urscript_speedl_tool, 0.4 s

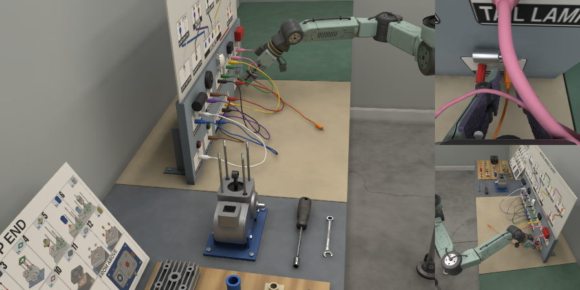R 50 752 1730, -68 72 15, 21 0 98, 22. Base. Camera 812, -4 52 86, 100 8 0

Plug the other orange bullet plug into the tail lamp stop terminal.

speedl(in_tool([-0.033, 0.000, -0.064, 0.02, -0.01, -0.04]), a=5)
rq_move(209)
set_base([0.000, 0.000, 0.000])
